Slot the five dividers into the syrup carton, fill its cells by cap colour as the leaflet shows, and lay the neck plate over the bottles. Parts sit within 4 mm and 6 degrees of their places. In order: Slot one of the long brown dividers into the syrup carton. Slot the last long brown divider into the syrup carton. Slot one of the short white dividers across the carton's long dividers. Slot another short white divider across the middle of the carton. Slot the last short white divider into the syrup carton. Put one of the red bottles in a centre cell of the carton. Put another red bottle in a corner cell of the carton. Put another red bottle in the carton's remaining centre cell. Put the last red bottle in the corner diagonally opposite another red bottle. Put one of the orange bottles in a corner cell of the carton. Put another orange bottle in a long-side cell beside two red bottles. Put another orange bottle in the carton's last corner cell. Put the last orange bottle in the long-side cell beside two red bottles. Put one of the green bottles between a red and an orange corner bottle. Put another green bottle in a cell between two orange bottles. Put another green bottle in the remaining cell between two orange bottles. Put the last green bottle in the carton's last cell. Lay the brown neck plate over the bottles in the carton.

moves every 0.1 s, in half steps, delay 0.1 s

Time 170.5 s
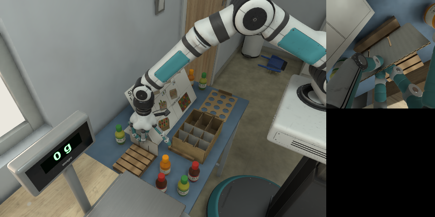C544 R485695401495600493444491418000t500494645i605466636m506506647r494506647l399467639e563563400

R561438464498498499500i493502504l502501501
R580446482497498501500i493502504l505502503
R593456508496498500500i493502504l506502504
R598466534i494502503
R596474546497498498500i494502503l504501502
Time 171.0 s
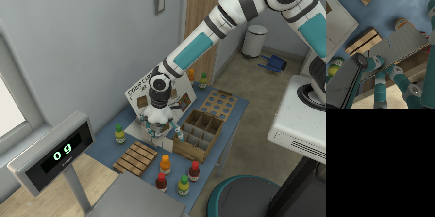C544 R501681395494599491445489417000t500494645i595469642m506506647r494506647l404469642e577545398

R595482555l501500500
R593486559498498499500
R591490562498498499500l502500500
R589492566
R588498567498500499500l504501502
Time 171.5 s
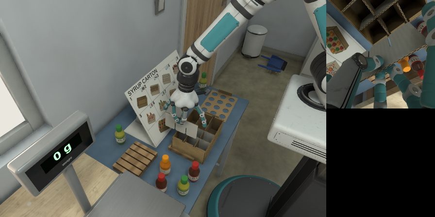C544 R526676410494599488446487417000t500494645i589471645m506506647r494506647l407470643e592534405

R589502566
R587508565498498499500
R583514560
R563522546
R541526529
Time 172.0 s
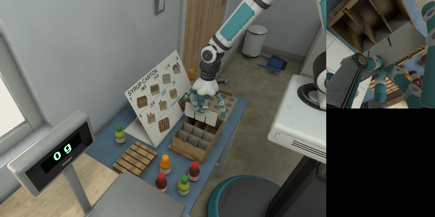C544 R548678427494599486447485417000t500494645i589471645m506506647r494506647l411471645e602530413

R520518514
hold
hold
hold
R501504498504500500500
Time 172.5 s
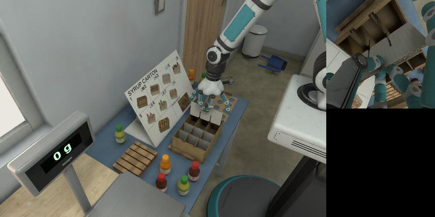C544 R553681431495599486447486417000t500494645i589471645m506506647r494506647l411471645e601531416

R502512497508500502500
R502518497
R503522499t500521485m486482484r514482485
R502528501
R502536501
